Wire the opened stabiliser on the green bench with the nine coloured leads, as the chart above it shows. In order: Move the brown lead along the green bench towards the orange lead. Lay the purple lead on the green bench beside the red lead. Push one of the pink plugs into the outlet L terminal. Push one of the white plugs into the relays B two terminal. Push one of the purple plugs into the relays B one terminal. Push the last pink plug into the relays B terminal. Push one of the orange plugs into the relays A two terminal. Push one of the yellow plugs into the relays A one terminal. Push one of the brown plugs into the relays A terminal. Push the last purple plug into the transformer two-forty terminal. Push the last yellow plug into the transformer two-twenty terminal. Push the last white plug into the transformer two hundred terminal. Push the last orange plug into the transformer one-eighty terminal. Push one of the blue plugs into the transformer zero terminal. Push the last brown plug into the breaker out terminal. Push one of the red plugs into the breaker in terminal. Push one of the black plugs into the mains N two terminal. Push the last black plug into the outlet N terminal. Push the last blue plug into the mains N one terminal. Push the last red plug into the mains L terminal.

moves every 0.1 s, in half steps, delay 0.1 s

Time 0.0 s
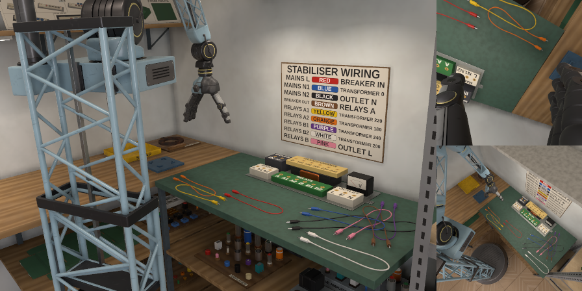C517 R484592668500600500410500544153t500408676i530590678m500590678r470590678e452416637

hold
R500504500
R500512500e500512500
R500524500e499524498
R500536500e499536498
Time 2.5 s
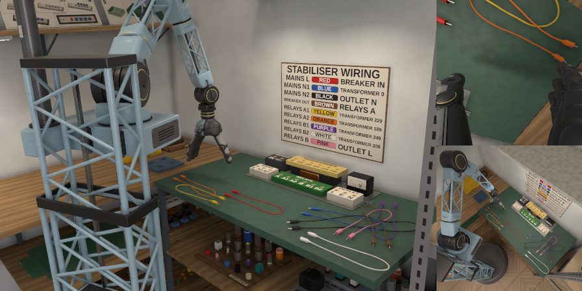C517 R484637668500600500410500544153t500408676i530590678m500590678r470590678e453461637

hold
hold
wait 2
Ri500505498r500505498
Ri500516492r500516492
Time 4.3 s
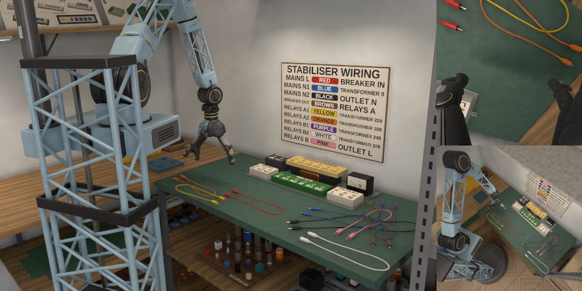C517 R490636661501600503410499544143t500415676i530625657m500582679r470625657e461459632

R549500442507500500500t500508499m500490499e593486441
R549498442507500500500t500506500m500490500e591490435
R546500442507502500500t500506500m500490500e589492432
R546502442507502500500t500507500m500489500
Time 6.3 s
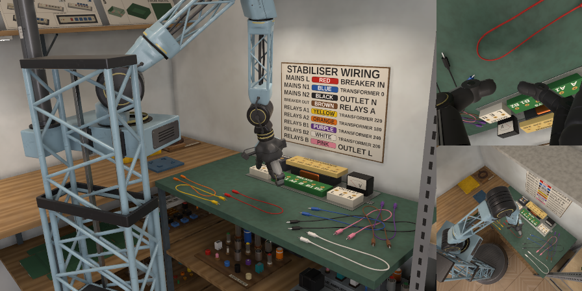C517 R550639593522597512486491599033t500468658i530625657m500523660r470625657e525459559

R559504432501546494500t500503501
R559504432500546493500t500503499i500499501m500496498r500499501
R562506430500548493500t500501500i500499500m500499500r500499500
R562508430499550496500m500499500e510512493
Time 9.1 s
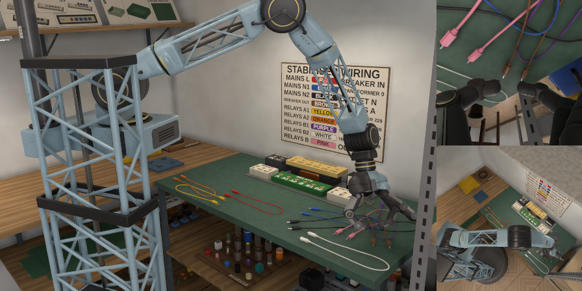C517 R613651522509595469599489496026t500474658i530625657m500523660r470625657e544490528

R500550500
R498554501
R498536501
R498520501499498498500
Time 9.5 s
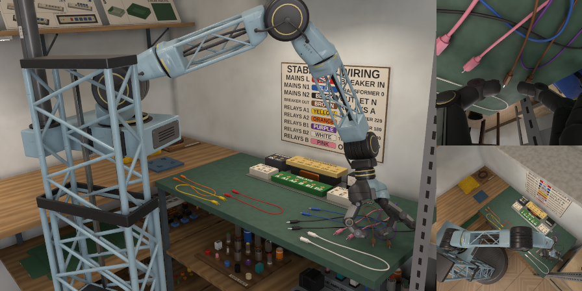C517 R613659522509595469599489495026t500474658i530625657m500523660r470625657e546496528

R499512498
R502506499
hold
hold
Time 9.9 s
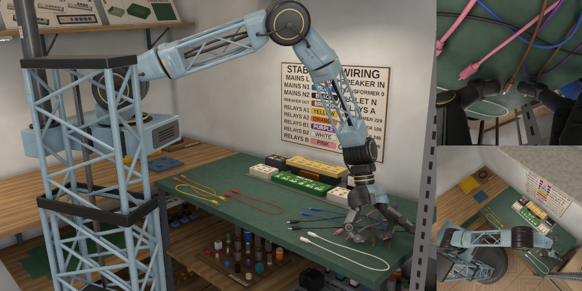C517 R613662522510594469599489496025t500474657i530625657m500523660r470625657e547498529

R498502501
R498504501
Rt500500501
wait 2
Rt500503501m500496500
Rt500504501m500495500
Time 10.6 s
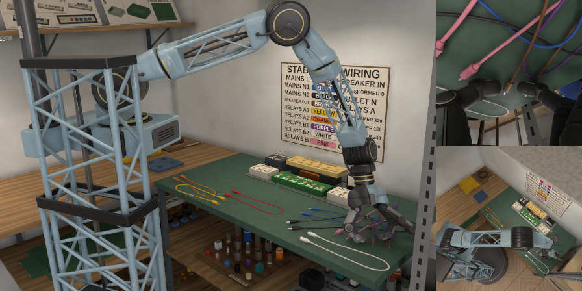C517 R613662522510594469599489496025t500475657i530625657m500523660r470625657e547498529

Rm500495500
Rt500503501m500495500
Rt500503501m500495500
Rm500495500
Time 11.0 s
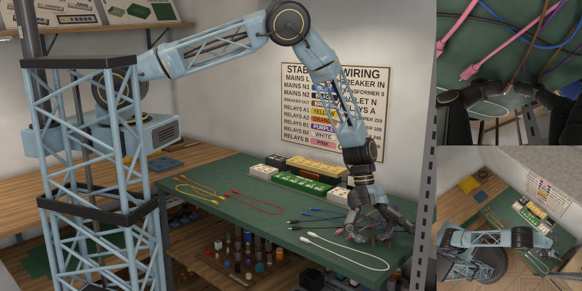C517 R612662522510594469599489496015t500479657i530625657m500517660r470625657e547498529

Rt500503500m500495500
Rt500504500m500495500
Rt500504500m500498500
Rt500501499i500499501m500496498r500499501
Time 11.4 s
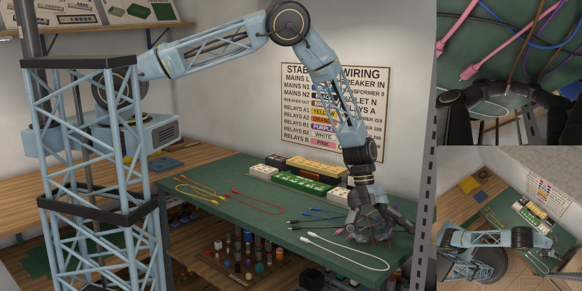C517 R613662522510594469599489496007t500482658i530625657m500512660r470625657e547498529

Rt500502498i500495504m500494496r500495504
Ri500494505m500494497r500494505
R500498500i500494505r500494505
R500492500t500503499m500496499
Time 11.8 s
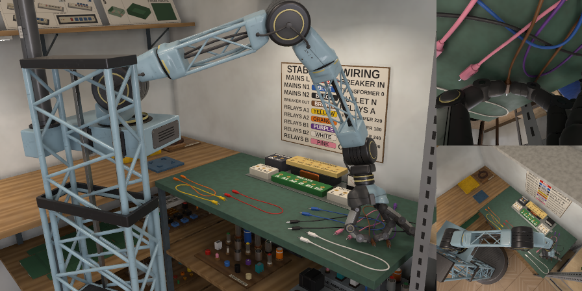C517 R613662522510594469599489496005t500482657i530620661m500511659r470620661e547498529

R500478500i500497502r500497502e494482502
R500462500t500504499i500496503m500495498r500496503e490470500
R500450500i500494504m500493497r500494504e486462495
R499448498t500505498i500493505r500493505e484462492
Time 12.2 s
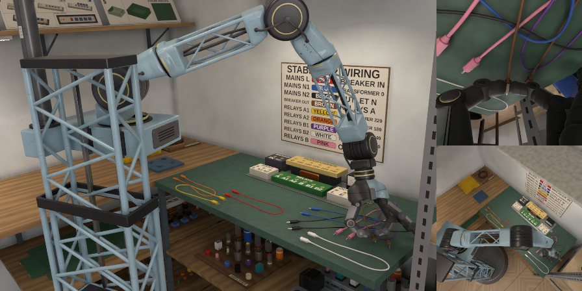C517 R613655522510594469599488496004t500483658i530615665m500510660r470615665e545493529

R500458500t500506497i500492505m500491495r500492505e487470493
Ri500493505r500493505e494486495
R500494500t500507496i500492505m500490494r500492505
Ri500493504m500489494r500493504
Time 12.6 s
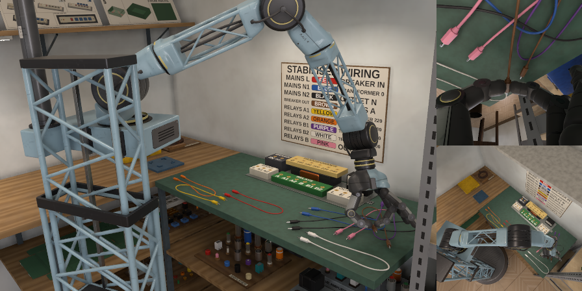C517 R613650522510594469599488497004t500483658i530607670m500510660r470607670e543488528

R500500500
Rt500508496i500494503m500488493r500494503
Ri500494503r500494503
hold
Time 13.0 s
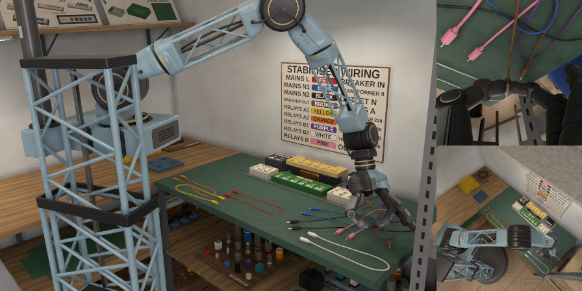C517 R613650522510594469599488496004t500483658i530600674m500510660r470600674e543489528

R501492504
R505468519
R507442535
R508418550502502499500i500498501r500498501e475446517
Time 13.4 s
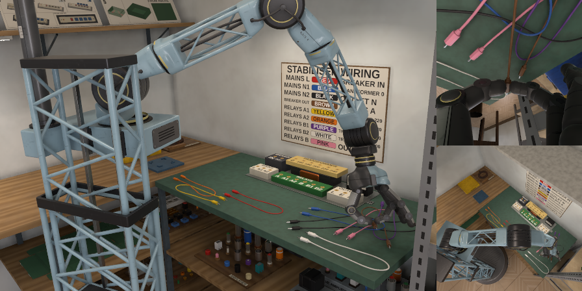C517 R613646525510594469599488496004t500483658i530596676m500510660r470596676e542487528

R505406556505504496500m500487493e468436517
R502398562506508495500t500510494m500485491e461430512
R498396560508512494500t500511493m500482489e459428509
R494398558511516491500t500513492m500480487e455428510
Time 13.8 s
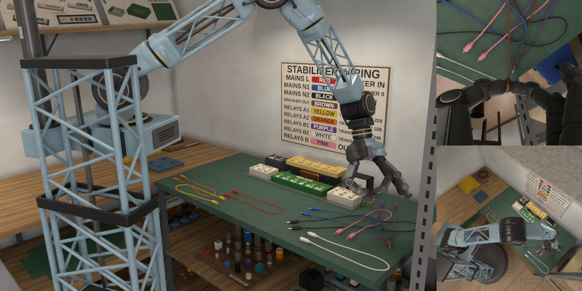C517 R614626536512595471599485492004t500483658i530595676m500510661r470595676e536474532

R490400556510518490500i500501499r500501499
R481400557510518490500t500514491i500502499m500479486r500502499
R477400558511518489500t500515491i500503499m500478486r500503499
R471404558510518487500m500477485
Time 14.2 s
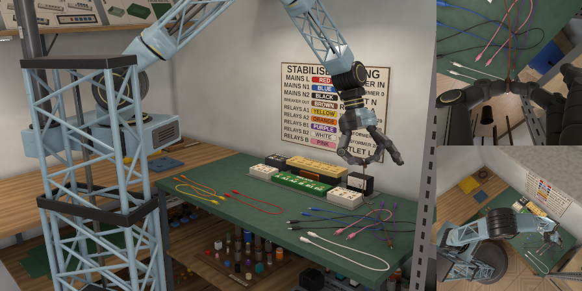C517 R611605549516596477595478479004t500483658i530596676m500510661r470596676e525459534

R467406558509516488500m500477484
R461408560509516488500t500516490m500476483e429432529
R455412560507516487500
R447416559507516487500t500516489i500499500m500475482r500499500
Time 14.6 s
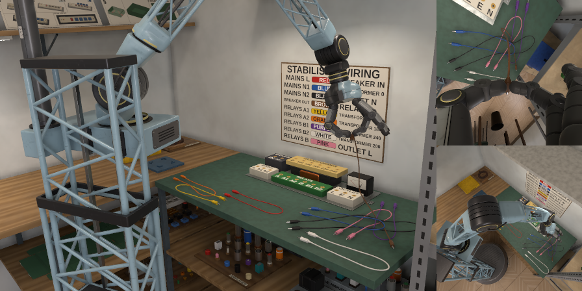C517 R604586561523595481589471466004t500483658i530598675m500510661r470598675e511444539

R439420559507516487500
R432426560506516488500i500498501r500498501
R426430562505516486500
R420436564505516486500
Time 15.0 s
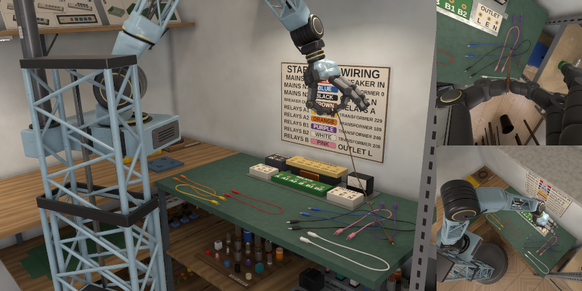C517 R590569573531593482581464454004t500484658i530596676m500510661r470596676e493431545

R416444562504514489500
R414452559503510490500
R411460558501508494500
R404466559500506497500
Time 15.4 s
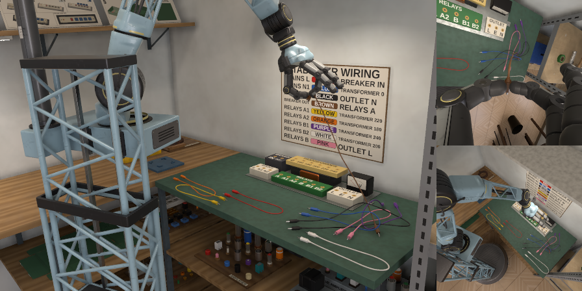C517 R573558585538591482573458446004t500484658i530595676m500510661r470595676e474421550

R401470556
R409478549500500500500
R422486542
R437492536
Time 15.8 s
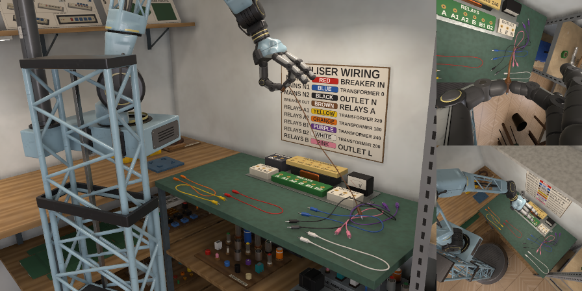C517 R553552596540590481571457444004t500484658i530595676m500510661r470595676e459417552

R454496525
R477496513i500499500r500499500
Rt500513492i500498500m500480487r500498500
Rt500510494i500496501m500485491r500497501
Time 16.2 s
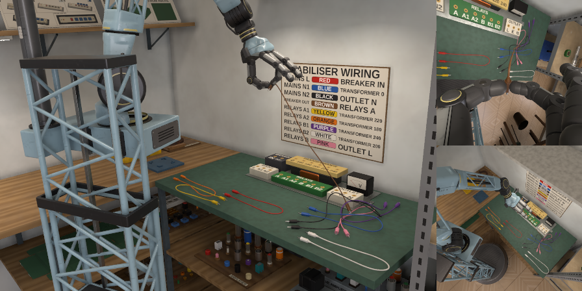C517 R545551600539590481571457444004t500483658i530595677m500510661r470595677e453415552

Rt500508495i500498501m500487492
hold
Ri500501500r500501500
hold
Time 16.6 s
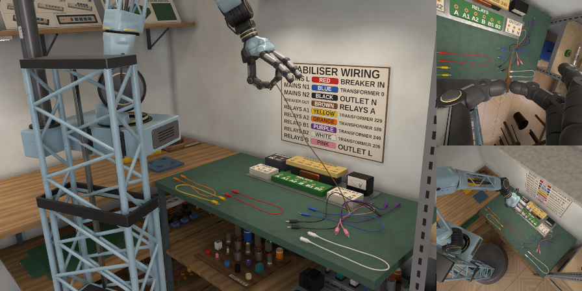C517 R545551600539590481572458445004t500483658i530592677m500510661r470592677e453415552

hold
Ri500501499r500501499
hold
R496488498502504499500
R486462495503510498500
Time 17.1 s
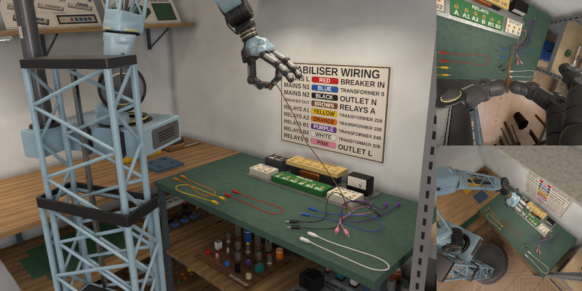C517 R545551600539590481572458444004t500483658i530593677m500510661r470594676e453415552

R478442494506522495500
R470436498508536491500t500509494i500501500m500486491
R470444503509546488500t500511494m500484490
R467450510506550488500t500512493m500481488
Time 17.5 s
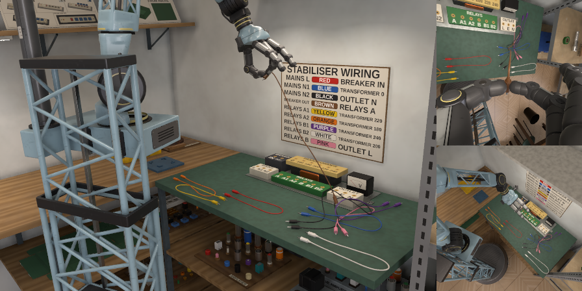C517 R540540599539589478557458429004t500483658i530594676m500510661r470594676e444414550

R463452514506552488500t500514491m500479486
R459454519505552486500t500515490m500477484
R454456523503550488500t500517489m500475482
R449460529501544489500
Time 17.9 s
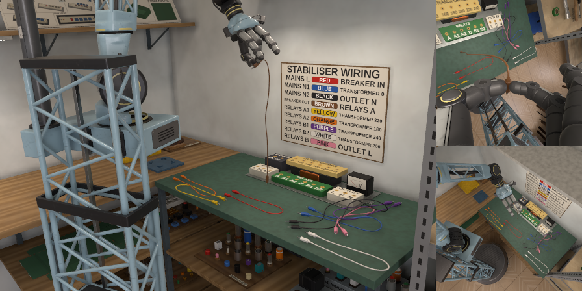C517 R532530602538587469523458412004t500483658i530595676m500510661r470594676e438413549

R449466532500532490500
R452472529499518496500
R464480522
R484490512
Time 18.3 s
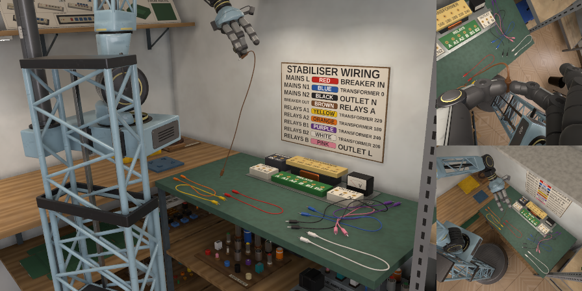C517 R521523608536585462503458409004t500484659i530595676m500510661r470594676e436413550

Rt500515489i500499500m500476483
Rt500512492i500497501m500481488r500498501
Rt500509495i500496502m500486492r500496502
R499500498t500508495i500499501m500487493r500498501
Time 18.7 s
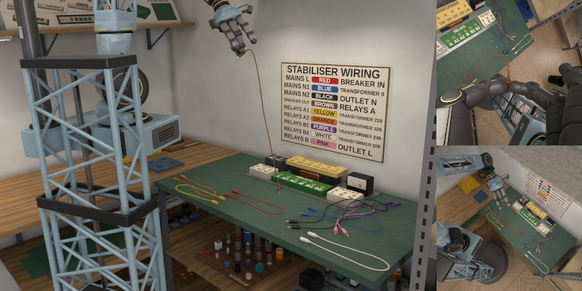C517 R521522609536585462503458409004t500484659i530593677m500510661r470594676e436413550

Ri500501500m500487492
Ri500502499r500502499
hold
hold
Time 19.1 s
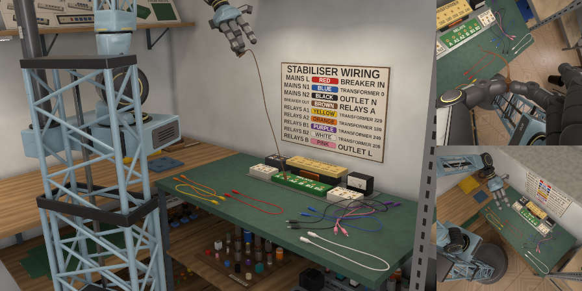C517 R520522609536585462504458409004t500484659i530593677m500510661r470593677e436413550

hold
hold
hold
hold
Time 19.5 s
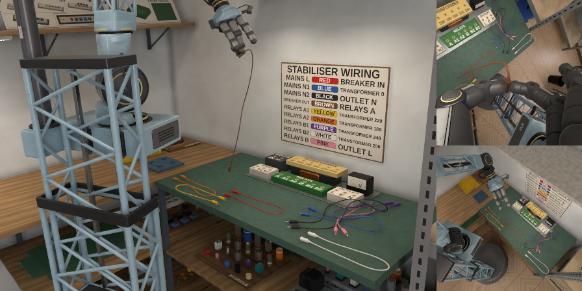C517 R520522609536585462504458409004t500484659i530594677m500510661r470594677e436413550

hold
hold
hold
hold
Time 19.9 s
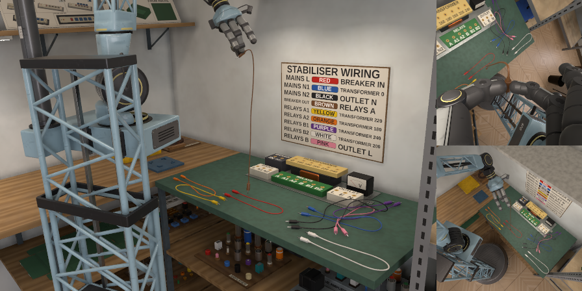C517 R520522609536585462504458409004t500484659i530594677m500510661r470594677e436413550

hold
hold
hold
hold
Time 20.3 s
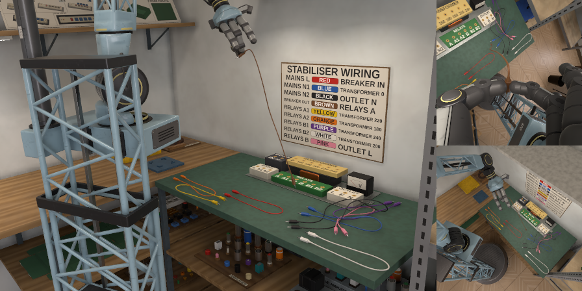C517 R520522609536585462504458409004t500484659i530594677m500510661r470594677e436413550

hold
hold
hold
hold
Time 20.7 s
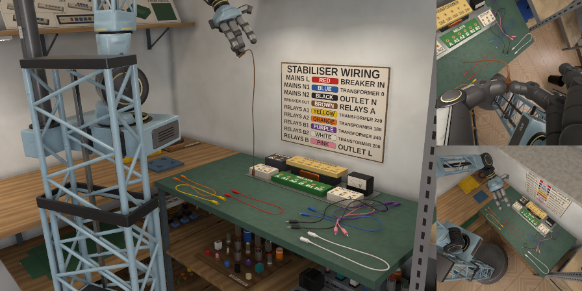C517 R520522609536585462504458409004t500484659i530594677m500510661r470594677e436413550

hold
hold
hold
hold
